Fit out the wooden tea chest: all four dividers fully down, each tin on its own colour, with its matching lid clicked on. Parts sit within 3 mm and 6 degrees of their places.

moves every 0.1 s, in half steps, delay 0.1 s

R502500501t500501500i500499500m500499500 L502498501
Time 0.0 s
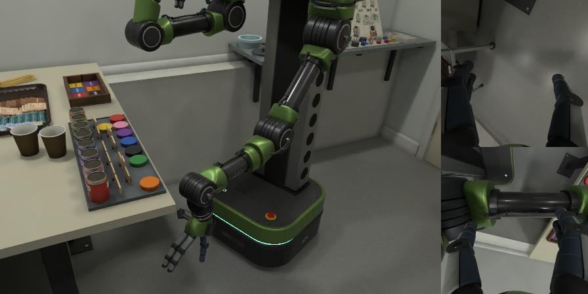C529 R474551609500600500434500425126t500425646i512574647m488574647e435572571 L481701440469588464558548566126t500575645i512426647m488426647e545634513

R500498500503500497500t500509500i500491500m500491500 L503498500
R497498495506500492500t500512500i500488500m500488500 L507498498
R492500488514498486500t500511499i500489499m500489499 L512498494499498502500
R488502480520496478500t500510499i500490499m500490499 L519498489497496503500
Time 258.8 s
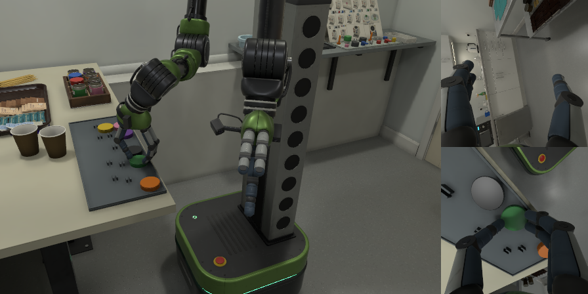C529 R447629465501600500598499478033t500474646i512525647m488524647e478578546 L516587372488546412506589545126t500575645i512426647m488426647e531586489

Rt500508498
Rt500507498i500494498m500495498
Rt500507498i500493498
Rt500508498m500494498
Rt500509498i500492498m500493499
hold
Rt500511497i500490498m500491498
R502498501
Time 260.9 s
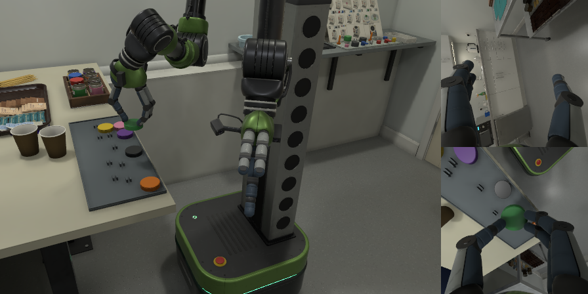C529 R444600468500600499598500478029t500477645i512524647m488523647e477577543 L516587372488546412506589545126t500575645i512426647m488426647e531586489

R430478600t500523490i500480493m500481493
R424484608494500501500
R422486610t500525490i500479493m500480493
R423490612496500502500
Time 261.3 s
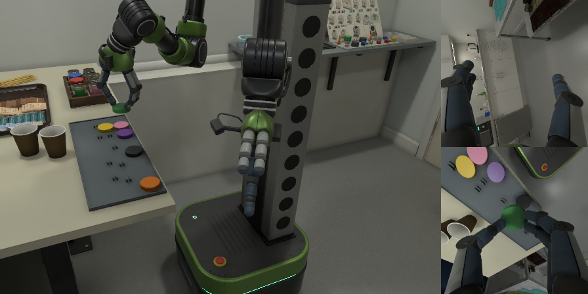C529 R432597485500600496598499478029t500477645i512524647m488523647e474581554 L515587373488546412506589545126t500575645i512426647m488426647e531586489

R423492612496500502500
R423494612496500502500
R423496612496500502500
R423496612496500502500
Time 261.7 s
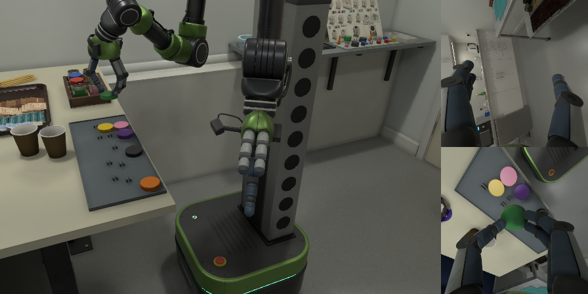C529 R418595504500600493598499478029t500477645i512524647m488523647e474584566 L516587372488546412506589545126t500575645i512426647m488426647e531586489

R423498612495500503500
R423500612495500503500
R423502612496500502500
R423502612496500502500
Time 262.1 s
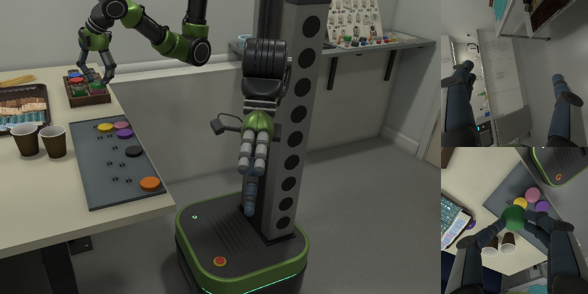C529 R405595524499599490598499479029t500477645i512524647m488523647e475585575 L515587373488546412506589545126t500575645i512426647m488426647e531586489

R421504611496500502500
R421506611495500503500
R422508610496502502500
R424510611496502502500
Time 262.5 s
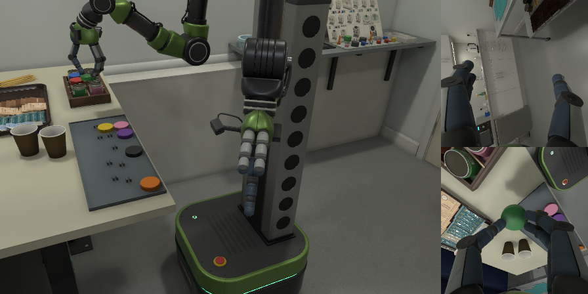C529 R391596543498599487598499479029t500477645i512524647m488523647e475586579 L515587373488546412506589545126t500575645i512426647m488426647e531586489

R426514608496500502500
R427518603495500503500
R439524589
R451530571496500502500
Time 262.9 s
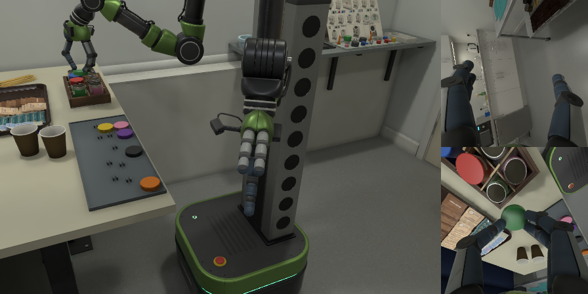C529 R378599561498599484598499479029t500477645i512524647m488523647e471585581 L515587373488546412506589545126t500575645i512426647m488426647e531586489

R470530547
R486528524
R495518509
R502512501
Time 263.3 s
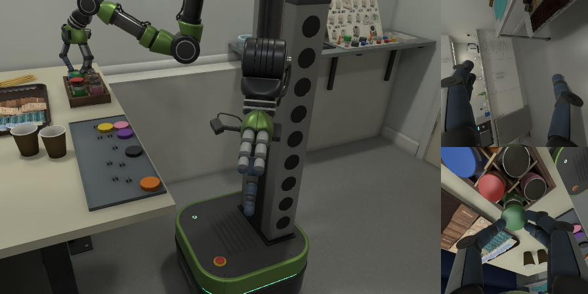C529 R372604569498598482598499479029t500477645i512524647m488523647e469585583 L515586373488546412506589545126t500575645i512426647m488426647e531586489

hold
hold
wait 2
R502504501
R502510501
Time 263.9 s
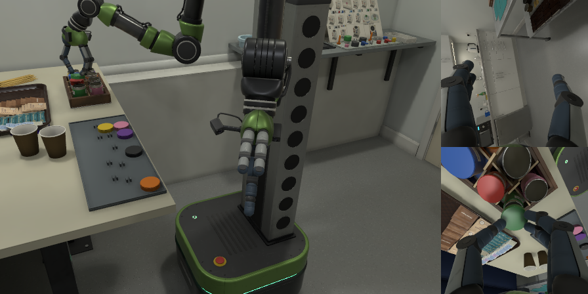C529 R372605569497598483598499479029t500477645i512524647m488523647e470585583 L515587373488546412506589545126t500575645i512426647m488426647e531586489

R502520501
R502526501
R502526501
R502520501
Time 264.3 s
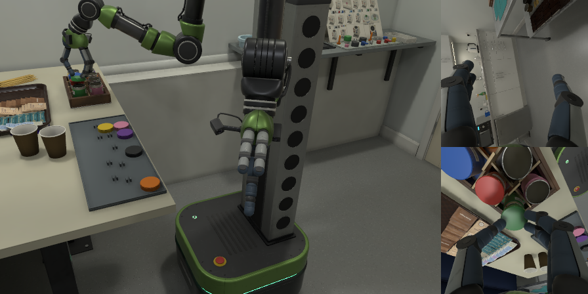C529 R372608569497598483598499479029t500477645i512524647m488523647e471585583 L515587373488546412506589545126t500575645i512426647m488426647e531586489

R502514501
R502510501
R501506498
hold
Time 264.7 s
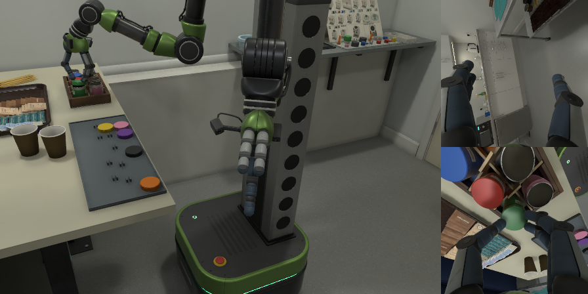C529 R372611569497598483598499479029t500477645i512524647m488523647e472586583 L515587373488546412506589545126t500575645i512426647m488426647e531586489

R501502496
R501502496502502501500
R501502496507502501500
R501502496514500498500
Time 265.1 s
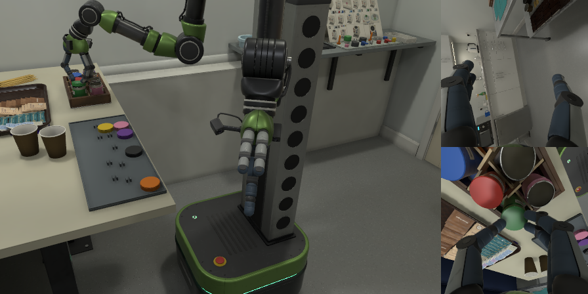C529 R372612568497598483598499478029t500477645i512524647m488523647e472586583 L515587373488546412506589545126t500575645i512426647m488426647e531586489

R501504493518500497500
R501504493519500495500
R499504494518500497500
R501502496515500497500
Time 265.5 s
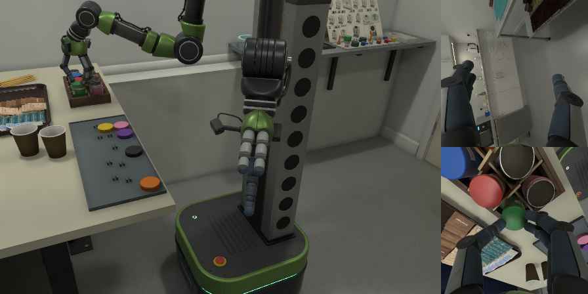C529 R372613568499600492598500478029t500477645i512524647m488523647e471585582 L515587373488546412506589545126t500575645i512426647m488426647e531586489

R501502498511500499500
R500502503
hold
hold
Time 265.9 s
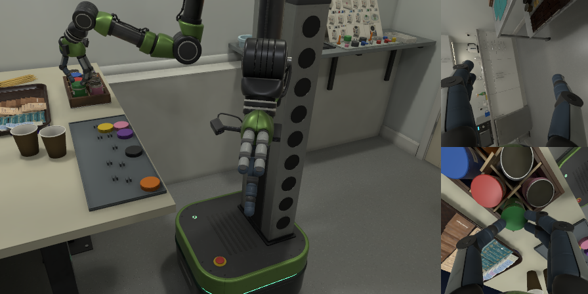C529 R372613567500600500598500478029t500477645i512524647m488523647e469585581 L515587373488546412506589545126t500575645i512426647m488426647e531586489

hold
hold
R500504503
R500510503
R502518501
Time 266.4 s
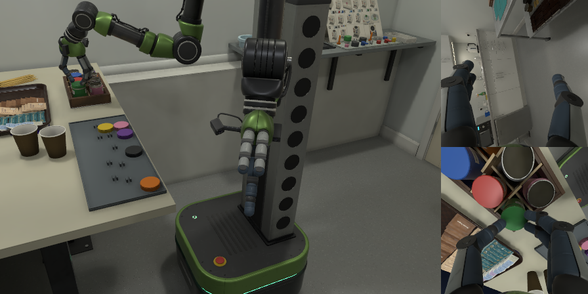C529 R372613567500600500598500478029t500477645i512524647m488523647e469585581 L516587373488546412506589545126t500575645i512426647m488426647e531586489

R503526503
R504534501
R506540502t500524490i500477492m500478492
R503538503
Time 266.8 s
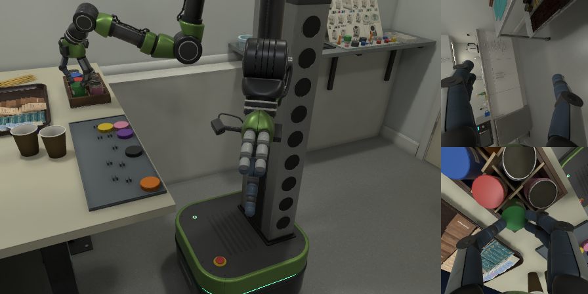C529 R371615567498600500598502478029t500478644i512525647m488524647e470585581 L516587372488546412506589545126t500575645i512426647m488426647e531586489

R503538503
R503536503
R503526503
R503514503
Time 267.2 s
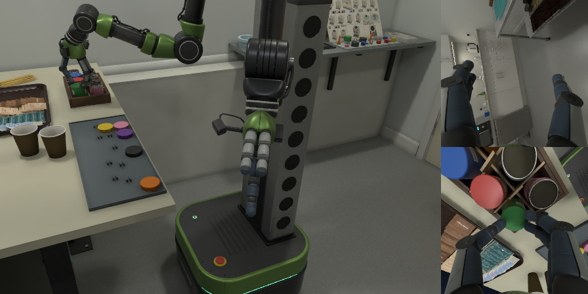C529 R371615567498600500597502478029t500477644i512524647m488524646e469585581 L516587372488546412506589545126t500575645i512426647m488426647e531586489

R503506503
R503502503
R503500503
hold
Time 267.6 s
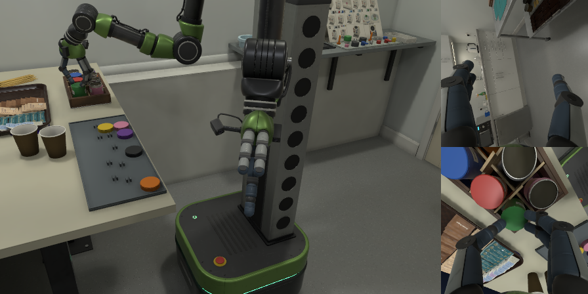C529 R371615567499600500598501478029t500477644i512524647m488524646e469585581 L515587373488546412506589545126t500575645i512426647m488426647e531586489

hold
Rm500479493
Rt500518493i500484494m500485495
Rt500506499i500494498m500495499
Rt500497501i500501499m500502500
Rt500495501i500502499m500503500
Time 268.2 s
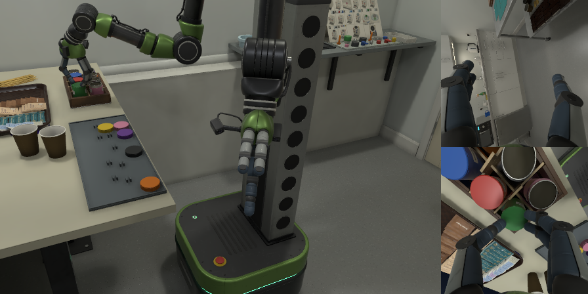C529 R371615568499600500598500478029t500477644i512524647m488523646e469585581 L515586373488546412506589545126t500575645i512426647m488426647e531586489

Rt500495501i500503499
Rt500495501i500502500
R502494501t500496501
R503486500t500497501
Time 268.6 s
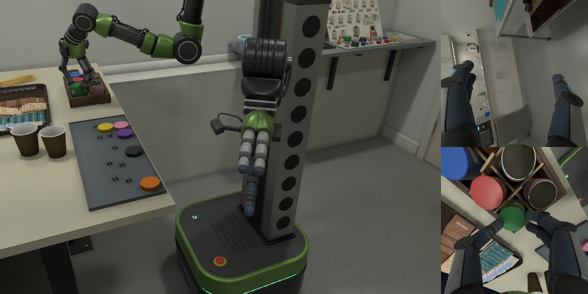C529 R372615568500600500598500478036t500473645i512526646m488526646e469585581 L515587373488546412506589545126t500575645i512426647m488426647e531586489

R512472489t500498501
R523464475500502500500t500501500
R545462454500504500500
R561468436500506500500
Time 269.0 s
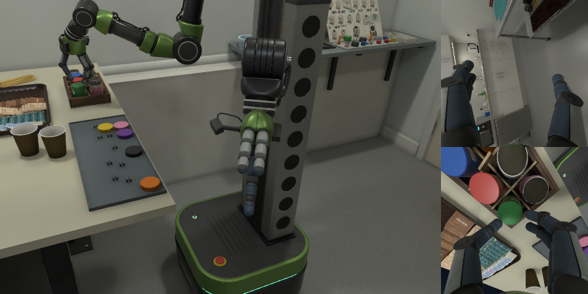C529 R374610565500600500597500477038t500471646i512526646m488526646e469585581 L515586373488546412506589545126t500575645i512426647m488426647e531586489

R575474419500506500500
R583480410500508500500t500501500
R589486405500508497500
R589490405498508499500
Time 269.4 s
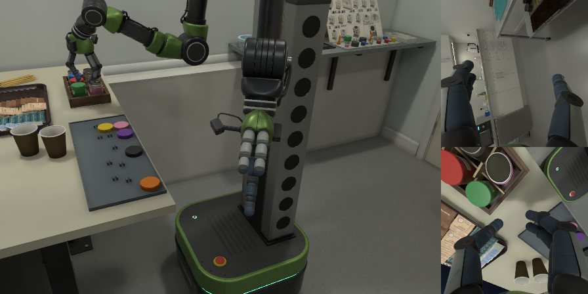C529 R387606551499600500596501473037t500472646i512526646m488526646e474586580 L516587373488546412506589545126t500575645i512426647m488426647e531586489

R589494405498506499500
R589498405500506500500
R589502405498508499500
R589504405500508497500
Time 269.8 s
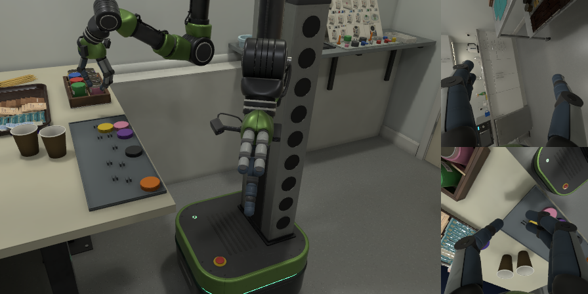C529 R402605534499600500595501469037t500473646i512526646m488526646e478586579 L515587373488546412506589545126t500575645i512426647m488426647e531586489

R589508405500508497500
R589512405498506499500
R585518410498506499500
R578524419498506499500
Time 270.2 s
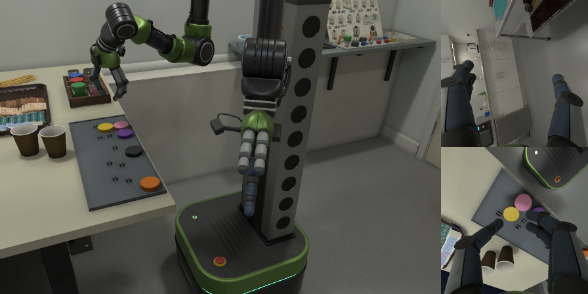C529 R417607517500600500594500465037t500473646i512526646m488526646e478586576 L515587372488546412506589545126t500575645i512426647m488426647e531586489

R561534436498506499500
R545544454
R526556477
R512558492500502500500
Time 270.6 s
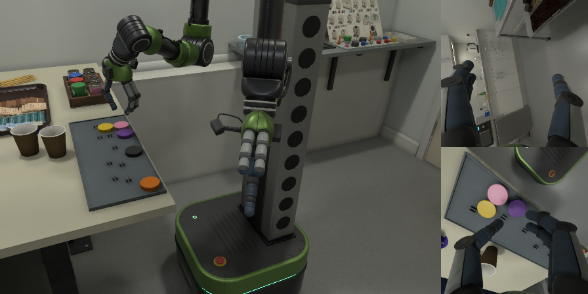C529 R427613505500600500593500462037t500473646i512526646m488526646e479585573 L516587372488546412506589545126t500575645i512426647m488426647e531586489

R503550500
R500534503
R500518503
hold
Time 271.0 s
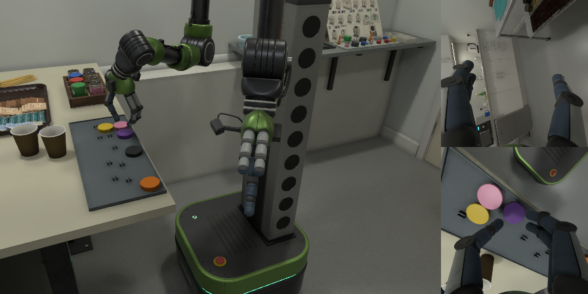C529 R428621505500600500592500461037t500473646i512526646m488526646e479586574 L515587372488546412506589545126t500575645i512426647m488426647e531586489

hold
hold
R500504500
R500510500
R500520500
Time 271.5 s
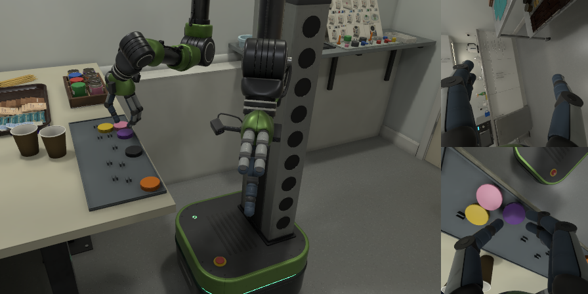C529 R428622505500600500592500461037t500473646i512526646m488526646e480586575 L516587372488546412506589545126t500575645i512426647m488426647e531586489

R499526502
R500528503
R500526503
R500518503
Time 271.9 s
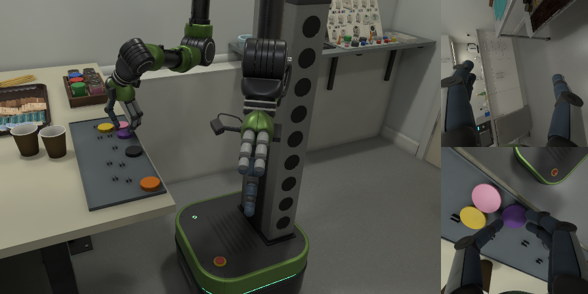C529 R428627505500600500592500461037t500473646i512526646m488526646e480586575 L516587372488546412506589545126t500575645i512426647m488426647e531586489

R500512503
R500506503
hold
R502500501
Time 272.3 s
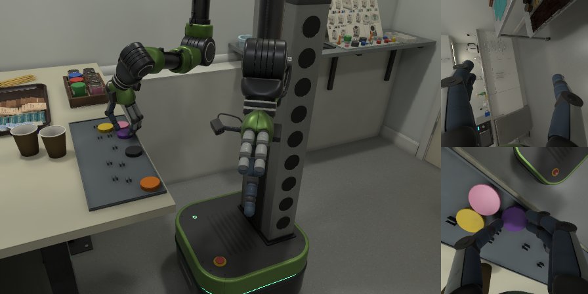C529 R428629505500600500592500461037t500473646i512526646m488526646e480586575 L516587372488546412506589545126t500575645i512426647m488426647e531586489

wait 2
Ri500496500m500495500
hold
Ri500496500m500499500
Ri500496501m500501500
Rt500505499i500498500m500496499
Rt500507498i500497499m500495499
Ri500497499m500494499
Rt500506499i500496499m500494499
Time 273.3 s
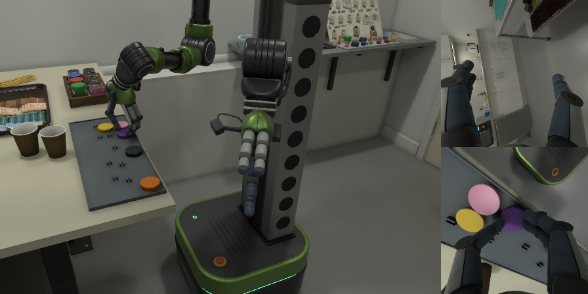C529 R428629505500600500592500461030t500475645i512522646m488523646e480586575 L516587372488546412506589545126t500575645i512426647m488426647e531586489

R500500503t500506499i500495499
Rt500507498m500493498
Rt500508498i500494498
Ri500493498m500492498
R502498501t500509498m500491498
Rt500510497i500492498
R502492501
R500484503t500512496i500491497m500489497
R500470503
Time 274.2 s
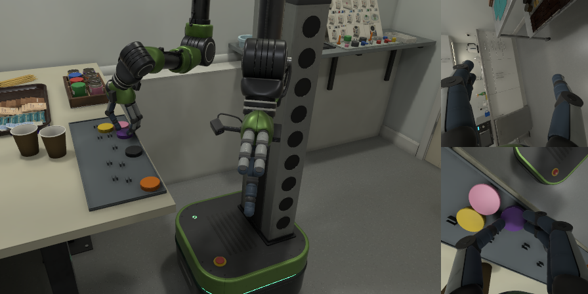C529 R428628505500600500592500461030t500476645i512522647m488523647e480586575 L515587372488546412506589545126t500575645i512426647m488426647e531586489

R502452501t500514495i500489496m500488496
R500430500
R500408500t500515495i500488496m500487496
R500398503t500516494m500486495
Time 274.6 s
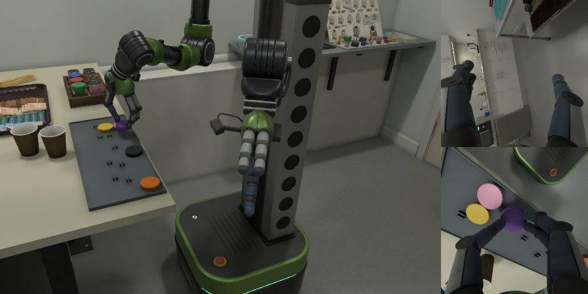C529 R428619505500600500592500461029t500476645i512522647m488523647e479586574 L516587372488546412506589545126t500575645i512426647m488426647e531586489

R500400503t500517494i500487495m500485495
R495416516
R481436536t500519493i500485495m500484495
R466456565499500502500
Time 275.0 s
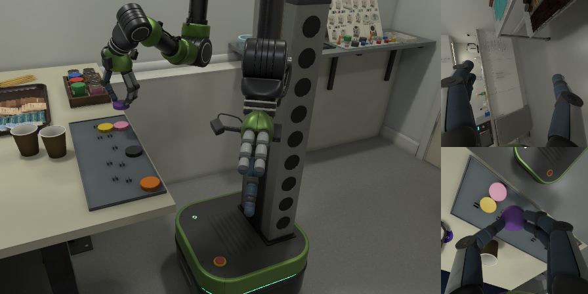C529 R427603506500600500592500461029t500476645i512522646m488523647e477585569 L516587372488546412506589545126t500575645i512426647m488426647e531586489

R453470591497502503500t500520492i500484494m500483494
R445478607499502504500
R439482615498502506500t500522491i500483493m500481493
R437486616
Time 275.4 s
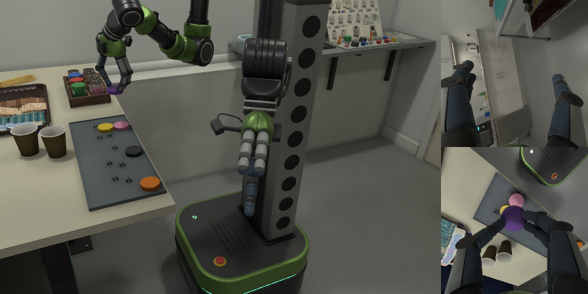C529 R419597521498600499592501461029t500476645i512522647m488523647e478586575 L515587373488546412506589545126t500575645i512426647m488426647e531586489

R438490619499502507500t500523490i500481493m500480492
R438492619499502507500
R438494619499504507500t500525490i500480493m500479492
R438496619
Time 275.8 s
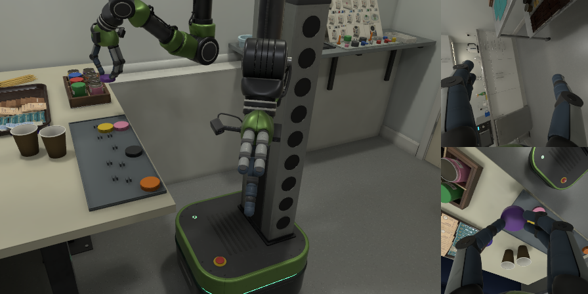C529 R408596541495600497591503460029t500476645i512522646m488523647e482586582 L515587373488546412506589545126t500575645i512426647m488426647e531586489

R436498618498502506500
R437500616498502506500
R436500618499502507500
R438500619499502507500
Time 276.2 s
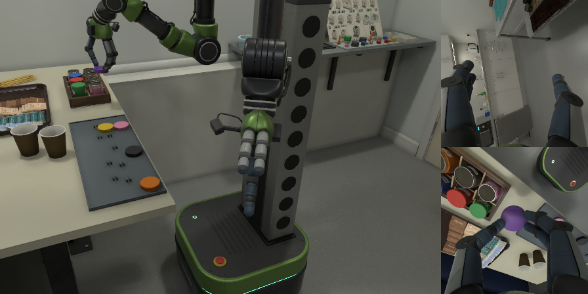C529 R397595562493600496591505458029t500476645i512522647m488523647e485586584 L515587373488546412506589545126t500575645i512426647m488426647e531586489

R438502619499502507500
R438504619
R436506618498502506500
R436508618499504507500
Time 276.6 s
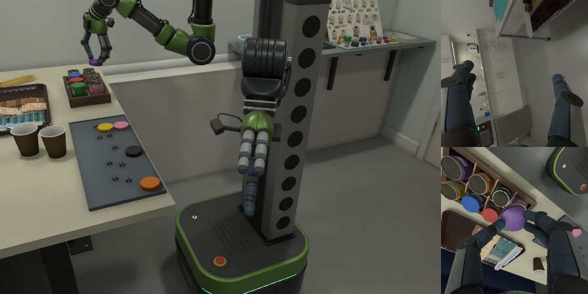C529 R386596582490599495590507457029t500476645i512522647m488523647e482586584 L515587373488546412506589545126t500575645i512426647m488426647e531586489

R437512616
R440514613501502506500
R442518610498502506500
R452524595
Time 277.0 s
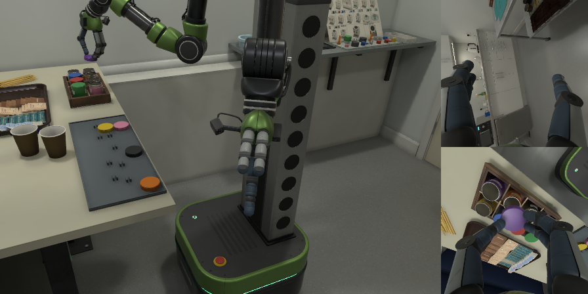C529 R375598602487599495589510456029t500476645i512522647m488523647e474586585 L515587373488546412506589545126t500575645i512426647m488426647e531586489

R463530575499502504500
R476530550
R488528524
R497518507
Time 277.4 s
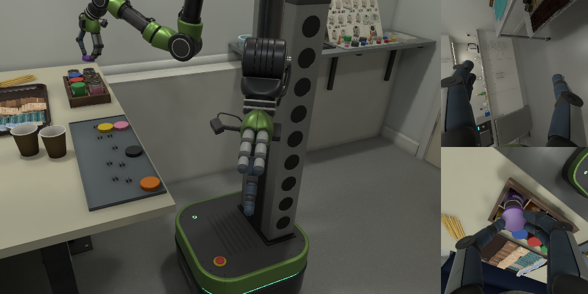C529 R368603615485599494589511455029t500476645i512522647m488523647e468585589 L515586373488546412506589545126t500575645i512426647m488426647e531586489

R500510500
hold
hold
R503500500
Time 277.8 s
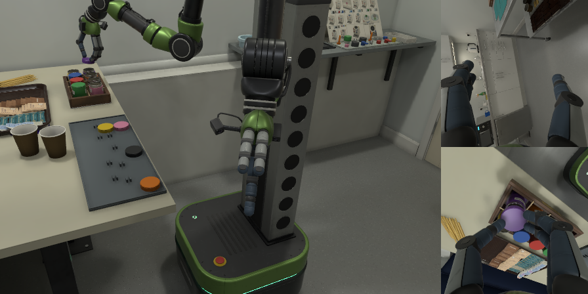C529 R367605615484599494589511455029t500476645i512522647m488523647e468585589 L515586373488546412506589545126t500575645i512426647m488426647e531586489

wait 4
R501504498
R501510498
R501520498
R501526498
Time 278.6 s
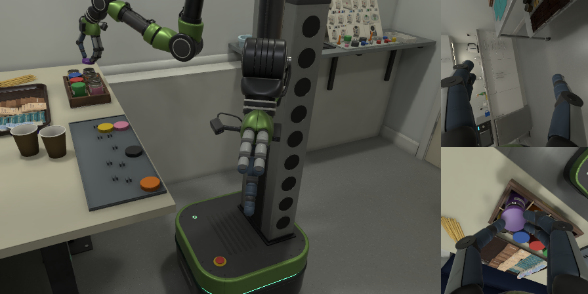C529 R367606615484599494589511455029t500476645i512522647m488523647e469585588 L515586373488546412506589545126t500575645i512426647m488426647e531586489

R503526500
R503520500
R502514501500500503500
R502508501
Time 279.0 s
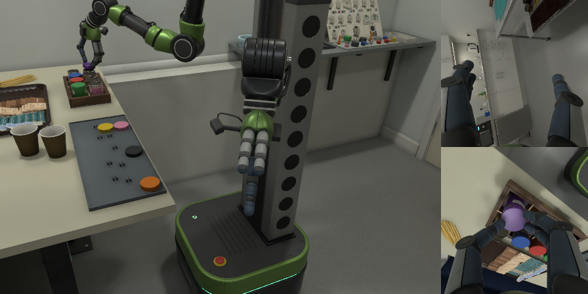C529 R368611615485599494589511455029t500476645i512522647m488523647e470585588 L515586373488546412506589545126t500575645i512426647m488426647e531586489

R500506500
R498502499
R496500499
R496500499501500498500
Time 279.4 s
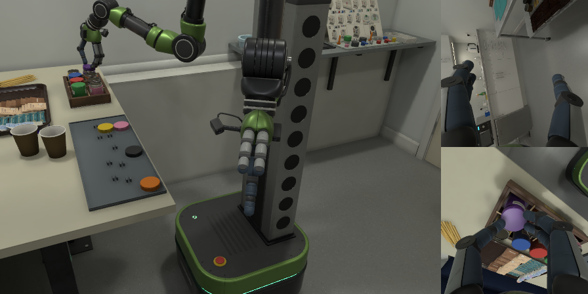C529 R367612615483598494588512455029t500476645i512522647m488523647e471585588 L515586373488546412506589545126t500575645i512426647m488426647e531586489

R496502499502500494500
R496504499504500488500
R494504498505500484500
R494504498506500479500
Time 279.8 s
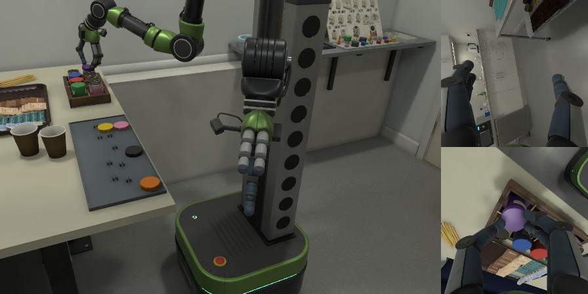C529 R366612615486599495589510455029t500476645i512522647m488523647e469585588 L515586373488546412506589545126t500575645i512426647m488426647e531586489

R494504498505500481500
R497504500505500484500
R502504501503500490500
R506502502
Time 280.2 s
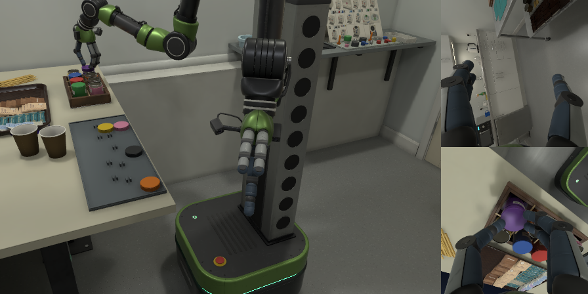C529 R365613614498600499589501455029t500476645i512522647m488523647e463584589 L515587373488546412506589545126t500575645i512426647m488426647e531586489

R506502502501500498500
hold
hold
hold
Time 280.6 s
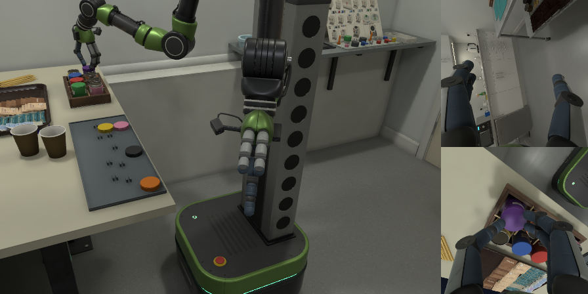C529 R366613615500600500589500455029t500476645i512522647m488523647e462583589 L516587373488546412506589545126t500575645i512426647m488426647e531586489

R502510501
R502518501
R503526503
R504534501
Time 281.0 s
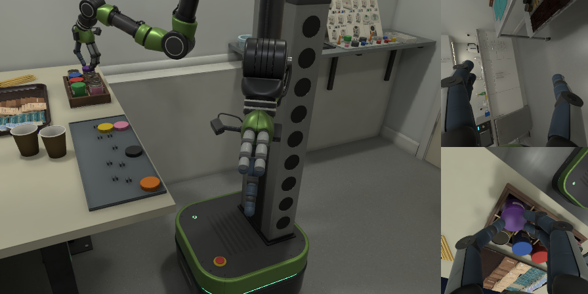C529 R366614614501600500589499455029t500476645i512522647m488523647e462583589 L516587373488546412506589545126t500575645i512426647m488426647e531586489

R503532503
R503536503
R503538503
R502536501
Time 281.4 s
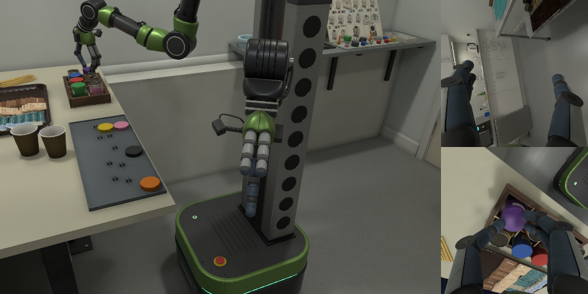C529 R366615614499600500589501455030t500476644i512523646m488523646e462583589 L516587372488546412506589545126t500575645i512426647m488426647e531586489

R502526501
R502514501
R503508503
R503502503
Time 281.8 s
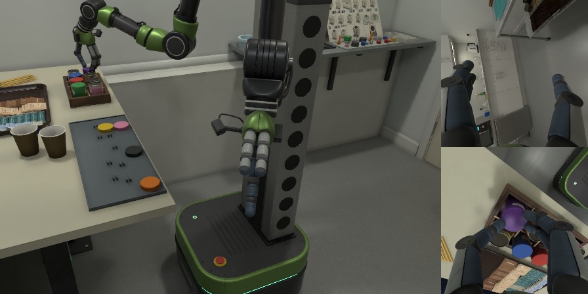C529 R366615615500600500589500455030t500476644i512523646m488523646e462584589 L516587373488546412506589545126t500575645i512426647m488426647e531586489

hold
hold
R504502501
hold
hold
